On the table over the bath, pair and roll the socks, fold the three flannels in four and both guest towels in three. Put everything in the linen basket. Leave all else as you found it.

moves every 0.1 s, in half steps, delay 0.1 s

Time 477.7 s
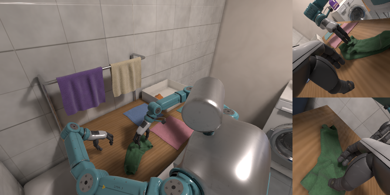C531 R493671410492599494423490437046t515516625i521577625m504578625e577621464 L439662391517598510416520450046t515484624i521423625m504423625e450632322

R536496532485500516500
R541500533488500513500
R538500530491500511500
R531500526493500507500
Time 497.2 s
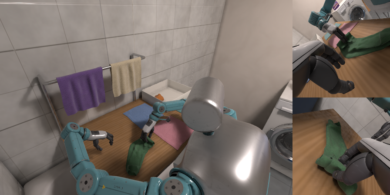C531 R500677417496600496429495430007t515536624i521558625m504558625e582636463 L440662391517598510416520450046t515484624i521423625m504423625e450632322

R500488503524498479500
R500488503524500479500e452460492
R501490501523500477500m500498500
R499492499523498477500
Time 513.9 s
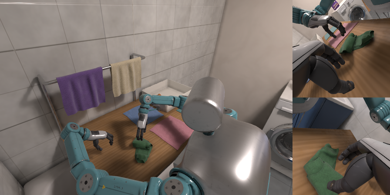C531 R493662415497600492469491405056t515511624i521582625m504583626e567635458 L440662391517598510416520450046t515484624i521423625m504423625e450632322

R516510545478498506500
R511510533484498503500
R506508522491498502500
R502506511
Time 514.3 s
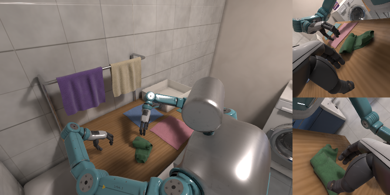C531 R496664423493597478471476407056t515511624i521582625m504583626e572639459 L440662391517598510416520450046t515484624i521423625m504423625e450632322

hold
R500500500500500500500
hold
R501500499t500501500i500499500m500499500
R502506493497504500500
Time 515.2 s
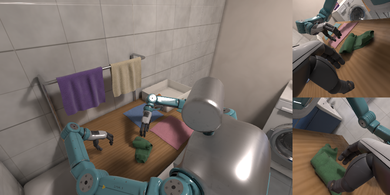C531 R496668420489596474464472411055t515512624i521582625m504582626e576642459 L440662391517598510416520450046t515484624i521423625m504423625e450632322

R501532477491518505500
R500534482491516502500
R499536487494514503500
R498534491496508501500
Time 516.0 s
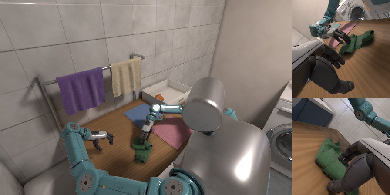C531 R496680415483594470454466418055t515512624i521582625m504582626e582651457 L440662391517598510416520450046t515484624i521423625m504423625e450632322

hold
Rm500499499
hold
Ri499499500
Rt501500500
R499504499499500501500t500504500i500495500m500496500
R499504496497500503500t500505500
R497506494496500504500i500495500m500496500
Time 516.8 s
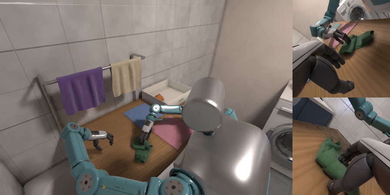C531 R496680415483594469454465418048t515515624i521578625m504578625e582651457 L440662391517598510416520450046t515484624i521423625m504423625e450632322

R497504494494500503500t500504500i500495500m500496500
R497504494494500503500t500504500i500495500m500496500
R496504493t500504500i500495500m500496501
R496504493496500501500t500504500i500495500m500496501
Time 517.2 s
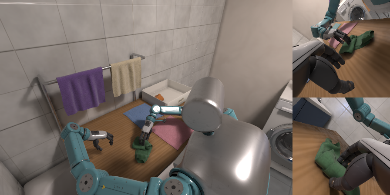C531 R495680414481592466455461420038t515520624i521573625m504574625e582652456 L440662391517598510416520450046t515484624i521423625m504423625e450632322

R496504493494500503500t500504500i500495500m500495500
R497504494494500503500t500504500i500495500m500495500
R497504494494500503500t500504500i500494500m500495500
R496504496t500504500i500494500m500495500
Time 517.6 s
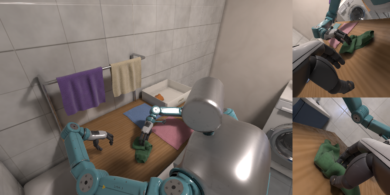C531 R494681412479590463455457421028t515524624i521567626m504568625e582654455 L440662391517598510416520450046t515484624i521423625m504423625e450632322

R496504496497500503500t500504500i500494500m500495500
R496504493496500504500t500504500i500494500m500495500
R496504493494500503500t500505500i500493500m500495500
R497504494496500501500t500505500i500493499m500495500
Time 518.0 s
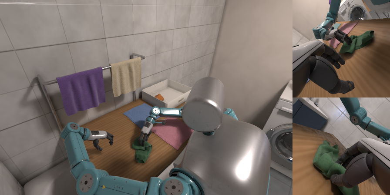C531 R493680411477589460456454423020t515527625i521561626m504563626e582656454 L440662391517598510416520450046t515484624i521423625m504423625e450632322

Rt500506500i500492499m500495500
Rt501502499i500492499m500494499
Rt501502499i500497499m500494499
Rm500494499
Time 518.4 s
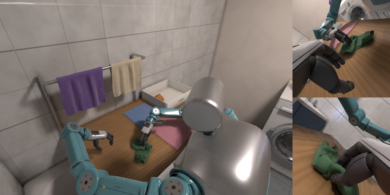C531 R493680411476588459457453423017t514526625i522557626m504559626e582656454 L440662391517598510416520450046t515484624i521423625m504423625e450632322

Rt501506499i499495498m500499499
Rt501510498i499492498m500498498
R500506500503498497500t501512497i499490497m500497498
R501500501507498496500
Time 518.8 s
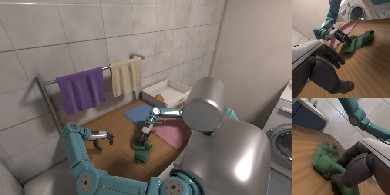C531 R493680411477588459457453423014t514529624i521556626m504559625e582656454 L440662391517598510416520450046t515484624i521423625m504423625e450632322

R501494504515500492500e491474514
R501488507519500488500
R500484508523498487500
R500484508526496484500t502509498
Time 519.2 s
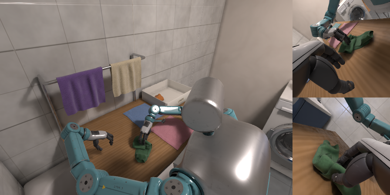C531 R493678412484594471454467417013t514529624i521555626m504559625e579649457 L440662391517598510416520450046t515484624i521423625m504423625e450632322

R500486508528496486500
R501488510528496486500
R502488511528494486500
R501490510528494486500
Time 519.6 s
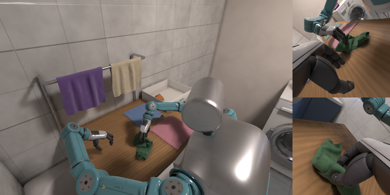C531 R494676415495599491455489411012t514529624i521555625m504558625e573641458 L440662391517598510416520450046t515484624i521423625m504423625e450632322

R500492508526494487500
R500492508526494487500
R500494503529494487500e466462492
R499496499529494487500
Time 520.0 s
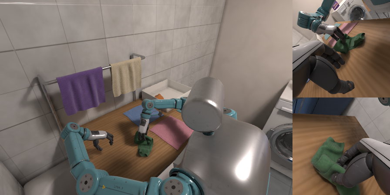C531 R495674417504599511459512409012t514529624i521554625m504558625e566634457 L440662391517598510416520450046t515484624i521423625m504423625e450632322

R499496496528494489500
R499498493528492489500
R499498490529492490500
R498500486527492492500
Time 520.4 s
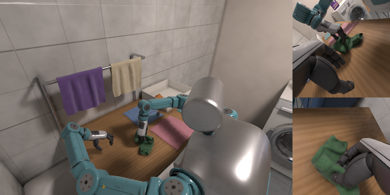C531 R495673417511594532466534412012t515529624i521554625m504558625e558628454 L440662391517598510416520450046t515484624i521423625m504423625e450632322

R498500486527492492500
R498500486529492490500
R498500483529490490500
R498500480529490490500
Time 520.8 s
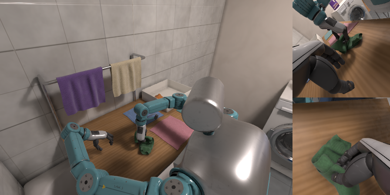C531 R494673414515585551474553419011t515530624i521554625m504557625e550624448 L440662391517598510416520450046t515484624i521423625m504423625e450632322

R498502477525490491500
R500506473517486495500
R502510469510482496500
R502510472506484497500
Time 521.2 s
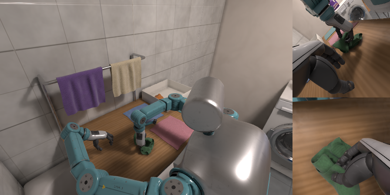C531 R494674409513576564485565426011t515530624i521554625m504557625e543622442 L440662391517598510416520450046t515484624i521423625m504423625e450632322

R500508476504488499500e487496485
R500508482503492500500e491496490
R499506487500496500500
hold
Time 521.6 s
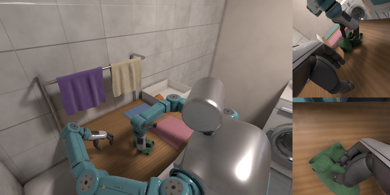C531 R494676405509574566490567426011t515530624i521554625m504557625e541622439 L440662391517598510416520450046t515484624i521423625m504423625e450632322

hold
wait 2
R500498500493498501500t501508498i500495498m500499499
R499498499489498502500t500502499i500504500m500505500
R500498497486500502500t500494500i500515501m500513501
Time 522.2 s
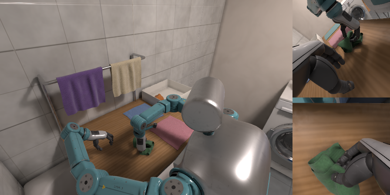C531 R494675405508577564490564424011t515530624i521554625m504558625e542622440 L440662391517598510416520450046t515484624i521423625m504423625e450632322

R500498497484500501500t500490500i500518500m500515501
R500498497483500502500t500489500i500516499m500511500
R499498499484500503500t500494500i500508499
R500498500486500502500i500502500
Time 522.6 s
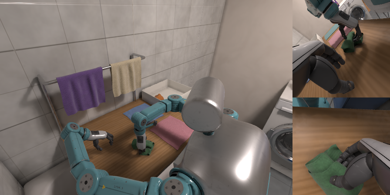C531 R494675404507584554489555417039t515520624i521574625m504573625e545624443 L440662391517598510416520450046t515484624i521423625m504423625e450632322

R500500497484500501500
R500500497484500501500
R499498499486500502500
R500498497486500502500
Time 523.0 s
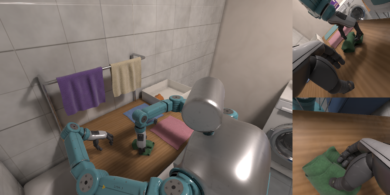C531 R494675403506589545489545411041t515519624i521574625m504574625e547627445 L440662391517598510416520450046t515484624i521423625m504423625e450632322

R500500497486500502500
R500500500490500501500
hold
hold
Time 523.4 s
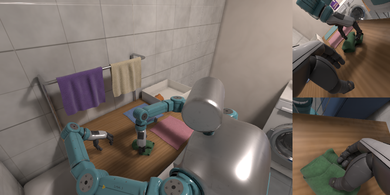C531 R493675403505593537488537408041t515519624i521574625m504574625e549629447 L440662391517598510416520450046t515484624i521423625m504423625e450632322

hold
hold
R500488497493500501500t500496500i500505500m500505500
R500474497486500502500t500493500i500508500m500508500
R500464500479500503500
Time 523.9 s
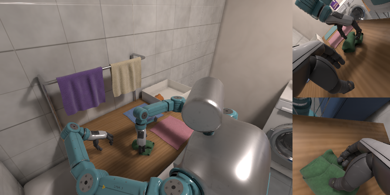C531 R493673402504595532488532406048t515515624i521579625m504579625e550628448 L440662391517598510416520450046t515484624i521423625m504423625e450632322

R500460503471500504500
R502460514469500504500
R503466527469500504500
R506476543469500504500
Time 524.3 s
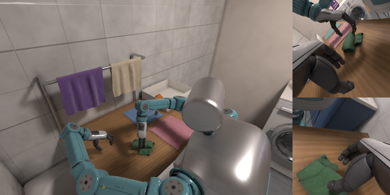C531 R494665404501599511487511401055t515512624i521582625m504582625e555630452 L440662391517598510416520450046t515484624i521423625m504423625e450632322

R507484556470500503500
R508490560473500503500e534512520
R507498558473500503500e532512517
R505506554474500501500
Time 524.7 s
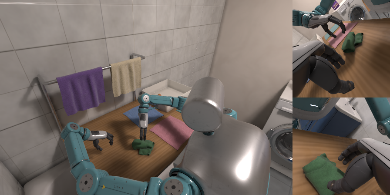C531 R495662415498599489487489401055t515512624i521582625m504582625e563634456 L440662391517598510416520450046t515484624i521423625m504423625e450632322

R504510547477500502500
R504510534486500502500
R504510523491500502500
R502504511496500501500
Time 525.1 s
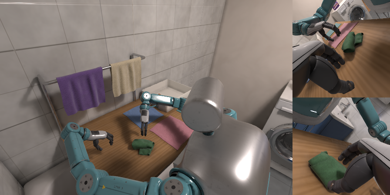C531 R496664423496597477488476404055t515512624i521582625m504582625e566637457 L440662391517598510416520450046t515484624i521423625m504423625e450632322

hold
hold
R502506493499500499500i500499500m500499500
R504512486497502500500
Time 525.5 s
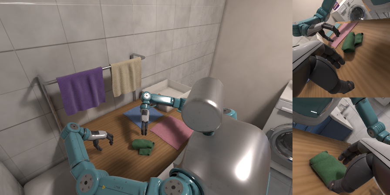C531 R496665423497597476488475404055t515512624i521582625m504582625e566637456 L440662391517598510416520450046t515484624i521423625m504423625e450632322

R504518480494504500500
R505522479493504501500t500501500
R505528479491504502500
R504532480491504502500
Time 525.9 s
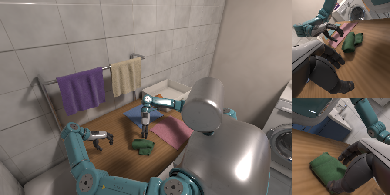C531 R497669418495596471485471406054t515512624i521581625m504581625e569642456 L440662391517598510416520450046t515484624i521423625m504423625e450632322

R504536483491504502500
R502538487493504501500
R500534492
R499530493
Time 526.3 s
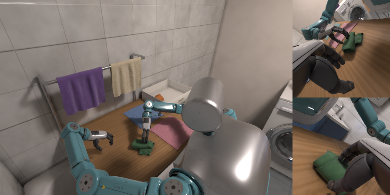C531 R498677415494594467483466407054t515512624i521581625m504581625e571648455 L440662391517598510416520450046t515484624i521423625m504423625e450632322

R499522496
R499516499
R500510500
hold
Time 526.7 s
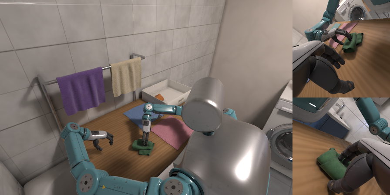C531 R498680415493594467483466407054t515513624i521581625m504581625e571649454 L440662391517598510416520450046t515484624i521423625m504423625e450632322

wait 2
R500504497497500500500t500502500i499498500m500498500
R500504494494500500500t500505500i500495500m500495500
R499504493493500501500i500495500
R499504493t500504500i500495500m500495500
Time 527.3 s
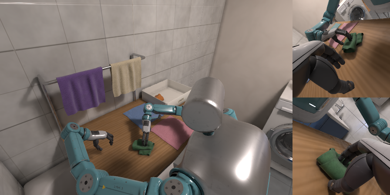C531 R497680414493593464483464408048t515516624i521578625m504578625e571650453 L440662391517598510416520450046t515484624i521423625m504423625e450632322

R499504493494500500500t500504500i500495500m500495500
R499504493494500500500i500495500m500495500
R499504493493500501500t500503500i500495500m500495500
R499504493t500503500i500495500m500495500e501502499
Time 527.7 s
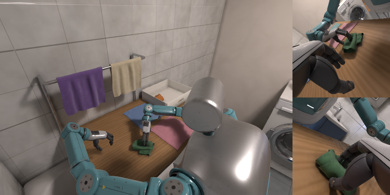C531 R497680412493592461483460410038t515520624i521573625m504573625e571652453 L440662391517598510416520450046t515484624i521423625m504423625e450632322

R499504493496500501500t500503500i500495500m500495500e501500499
R499504493494500500500t500503500i500495500m500495500
R499506493493500501500t500503500i500494500m500495500
R499506493t500504500i500494500m500495500
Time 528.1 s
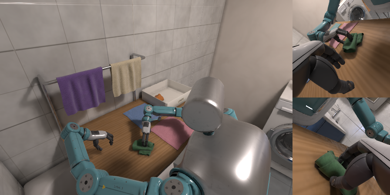C531 R497680411492590457484456411029t515523624i521567626m504567625e571652452 L440662391517598510416520450046t515484624i521423625m504423625e450632322

R499506493496500501500i500494499m500495500
R499506493494500500500t500504500i500493499m500495500
Ri500494500m500495500
R499506496t500504500i500495500m500495500
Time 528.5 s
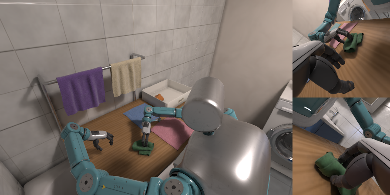C531 R497680410491588454484453413022t515525624i522562626m504562625e571653452 L440662391517598510416520450046t515484624i521423625m504423625e450632322

Rt501505500i500493499m500495500
Rt501506500i499492499m500494500
Rt500501500i499494499m500499499
Rt501507498i499494498m500497498
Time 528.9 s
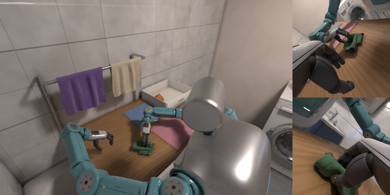C531 R496680409491588454484453413018t515526625i521558627m504559626e571653452 L440662391517598510416520450046t515484624i521423625m504423625e450632322

Rt501512497i499492497m500495498
hold
R501504499503500500500
R501498499509500498500
R499492499517500495500
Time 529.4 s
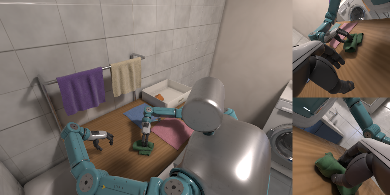C531 R497680409491589455484454413015t514528624i521557626m504559626e571652452 L440662391517598510416520450046t515484624i521423625m504423625e450632322

R499488496524500494500
R499484496530500495500
R499484496532500493500
R499486496533500495500i500493498
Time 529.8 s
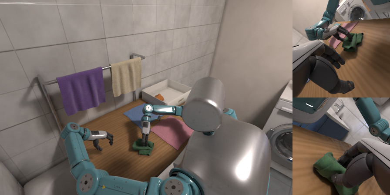C531 R497678409495596472483472406014t514528624i521557626m504557625e569646454 L440662391517598510416520450046t515484624i521423625m504423625e450632322

R500488494531500496500
R500488494530500495500
R499490496532500493500e476460503
R499492496533500495500
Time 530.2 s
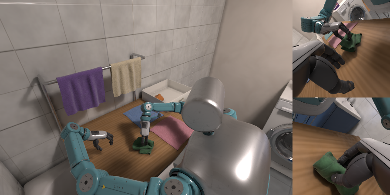C531 R497675409499600495482495402013t514528624i521556626m504557625e564639455 L440662391517598510416520450046t515484624i521423625m504423625e450632322

R499494496533500495500
R499494493532500493500
R499496493532500493500
R498498491533500495500
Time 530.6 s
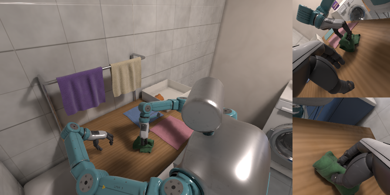C531 R497674409504598519482520404013t514528624i521555626m504557625e558632453 L440662391517598510416520450046t515484624i521423625m504423625e450632322

R498498489533500495500
R498498486531500496500
R497500481530500495500
R497500481532500493500
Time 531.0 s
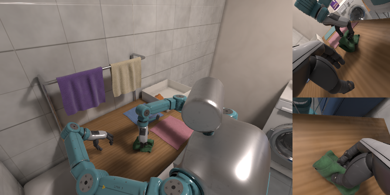C531 R496673407507590542483543411013t514528624i521555626m504557625e550626448 L440662391517598510416520450046t515484624i521423625m504423625e450632322

R495500480533500495500
R496502477530500495500
R496506471523500496500
R495508470514500498500
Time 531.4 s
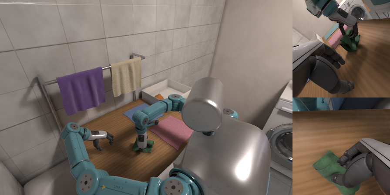C531 R495673403511578561486562423013t514528624i521555626m504557625e541622440 L440662391517598510416520450046t515484624i521423625m504423625e450632322

R496510471507500499500
R496510477504500499500
R497508481
R498506489
